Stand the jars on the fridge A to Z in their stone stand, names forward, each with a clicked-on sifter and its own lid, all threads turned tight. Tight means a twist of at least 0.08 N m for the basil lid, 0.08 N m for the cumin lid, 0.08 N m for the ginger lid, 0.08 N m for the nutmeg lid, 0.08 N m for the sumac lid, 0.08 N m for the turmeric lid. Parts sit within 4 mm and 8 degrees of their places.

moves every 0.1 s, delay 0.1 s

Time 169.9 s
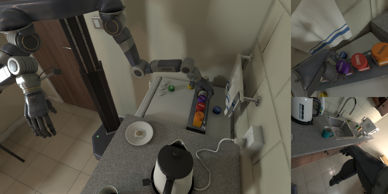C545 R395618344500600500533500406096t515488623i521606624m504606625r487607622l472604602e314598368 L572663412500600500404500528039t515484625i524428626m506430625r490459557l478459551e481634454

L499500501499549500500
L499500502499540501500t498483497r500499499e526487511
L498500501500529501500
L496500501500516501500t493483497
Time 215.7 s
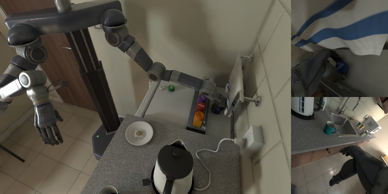C545 R395633344500600500533500406096t515488623i521606624m504606625r487607622l472604602e314614368 L599688409500600500406500467042t515484625i524427626m506427626r490460566l479461560e505632440

Lt501487498i499507498m500504498r500500498l500500498
L499497501t501480497i499510498m500508497r500500497l501500497
L499486501t502479496i499511498r500500497
L498472502r500500497l501499497
L497456506500497500500m500509498r500500497e504498506
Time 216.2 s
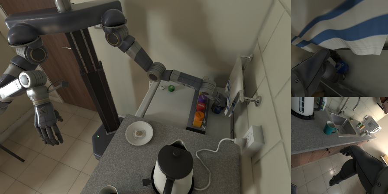C545 R395633344500600500533500406096t515488623i521606624m504606625r487607622l472604602e314614368 L599686409500600500406500467039t515483624i524428625m506428625r490460563l479461557e505632440

L494446512500493500500r500500497l500500498
L490445524500487500500r500500497l500500498
L485452536500481501500
L481463547500475501500t501480496r500499497l500499498
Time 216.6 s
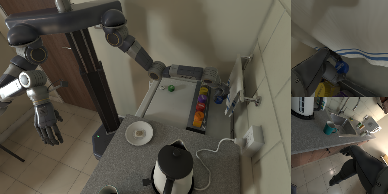C545 R395633344500600500533500406096t515488623i521606624m504606625r487607622l472604602e314614368 L597665414500600500410500457039t515482624i524428626m506428625r490460560l479460554e506632442

L478474552500471500500
L478485553500471500500
L480492548500474501500r499499499l500499499
L486502534500481501500
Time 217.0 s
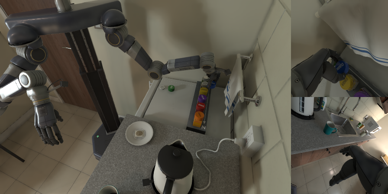C545 R395633344500600500533500406096t515488623i521606624m504606625r487607622l472604602e314614368 L588653435501600499433500426039t515482624i524428626m506428625r490459557l479459552e505634446

L492510519501489500500
L496510509t502480496r500498499
L499505503
L499501501
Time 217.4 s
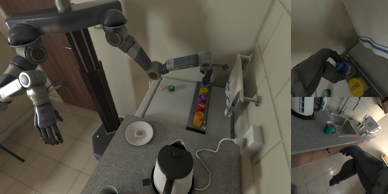C545 R395633344500600500533500406096t515488623i521606624m504606625r487607622l472604602e314614368 L585656445500600500448500414039t515482624i524428626m506428625r490458556l478459551e503636448

hold
hold
hold
L500500503494499504500
L502501506488499507500
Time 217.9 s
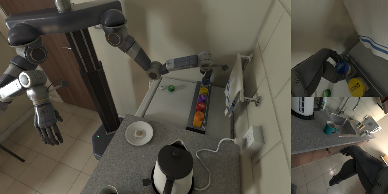C545 R395633344500600500533500406096t515488623i521606624m504606625r487607622l472604602e314614368 L585656445500600500448500415039t515482624i524428626m506428625r490457556l478459551e503636448

L502502506489500506500
L500503503494501504500
L498503499497500502500
L497502497499500500500
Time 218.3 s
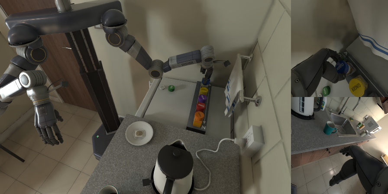C545 R395633344500600500533500406096t515488623i521606624m504606625r487607622l472604602e314614368 L585658446491599487449484415039t515482624i524428626m506428625r490457556l478459551e506633448

L497503497503500498500
L497505498506500496500
L497506498509500494500
L498507498510500494500
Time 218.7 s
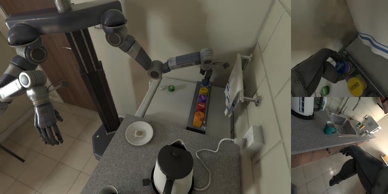C545 R395633344500600500533500406096t515488623i521606624m504606625r487607622l472604602e314614368 L585660445494599490449488415039t515482624i524428626m506428625r490457556l478459551e504635448

L498507499507500496500
L499505501
L499502501
hold
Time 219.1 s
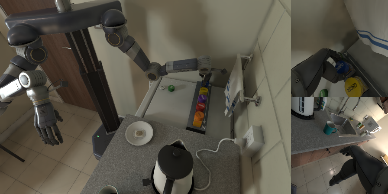C545 R395633344500600500533500406096t515488623i521606624m504606625r487607622l472604602e314614368 L585662444500600500448500414039t515482624i524428626m506428625r490457556l478459551e501637448

hold
L500502501499524500500e487511515
L500502501499549500500
L498502502500558501500
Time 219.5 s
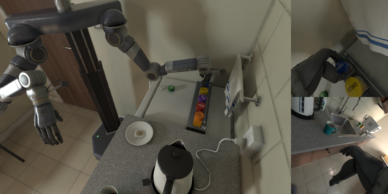C545 R395633343500600500533500406096t515488623i521606624m504606625r487607622l472604602e314614368 L585662444500600500437500422039t515483624i524428625m506428625r490457556l478459551e499639450

L498502502500559500500
L499502501500558500500e488506523
L499502501499557500500
L499502502499558500500
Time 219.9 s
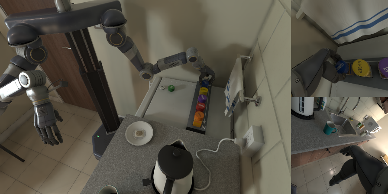C545 R395633344500600500533500406096t515488623i521606624m504606625r487607622l472604602e314614368 L585662444499600500400499496039t516482624i524428626m506428625r490457556l478459551e491644460

L499502502499558500500t501483497i499509498m500507498
L499502502500559500500t500494499i499503499m500503499
L499502503499557500500t500501500i500499500m500499500
L499500503499539500500t500502500i500498500m500498500
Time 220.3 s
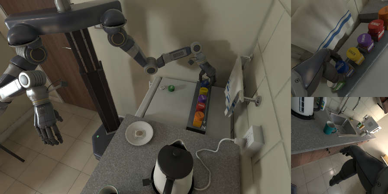C545 R395633344500600500533500406096t515488623i521606624m504606625r487607622l472604602e314614368 L585663444500600501432499573040t516483624i524427625m506428625r490457556l478459551e498638468

L499499503499515500500t500503500i500497500m500497500
L498498501500485500500t500504500i500497500m500496500
L498498501500461500500t499504500i500494500m500493500r500500503l500501503
L498497501500450500500t499501500i499496500m500495500r500501504
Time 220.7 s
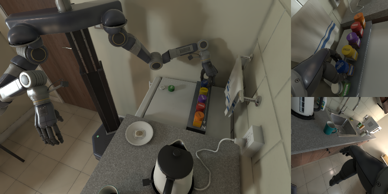C545 R396633344500600500533500406096t515488623i521606624m504606625r487607622l472604602e314614368 L585663445499600500452499587047t516486624i524423625m506424625r490457556l478459551e503634470

L498498500500448499500r500504505l501503504
L499499500500448499500r500502505l501501504e480515485
L500499500500448500500r500500504l501501504
L500499500500447500500r500499503
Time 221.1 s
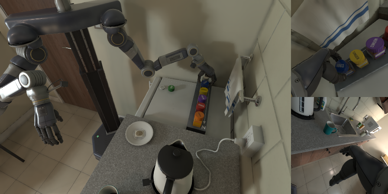C545 R395633344500600500533500406096t515488623i521606624m504606625r487607622l472604602e314614368 L584663445499600500405500530053t515487624i524420625m506419625r490460562l479461556e491644464

L500499500500447500500r500500502l500500502
L500499500500448500500r500500502
L500499500501448500500r500501501e523486480
L499499500501447501500
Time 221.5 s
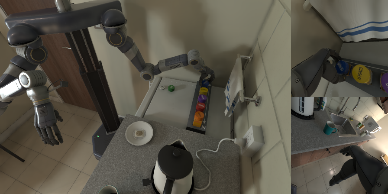C545 R395633344500600500533500406096t515488623i521606624m504606625r487607622l472604602e314614368 L585662445500600499411499454053t515487624i523420625m506419625r490459565l479461559e493643455

L499499501500447501500t500496500i500503500m500503500
L499499501500447500500t500495500i500505500m500505500
L499499500501450500500t500499500i500505500m500505500
L499498500501466500500t500502500i500505500m500505500
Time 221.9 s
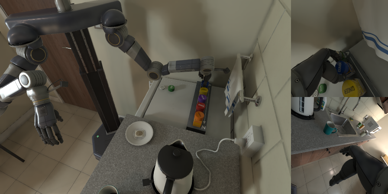C545 R395633344500600500533500406096t515488623i521606624m504606625r487607622l472604602e314614368 L585663445500600499471499404048t515485624i523422625m506422625r490460566l479461559e505633445

L499498500500488500500t500502500i500505500m500505500
L499500501499516500500i500505500m500505500
L499501502499539500500i500505500m500499500e476531521
L498501501500550500500t500498500i500501500m500501500
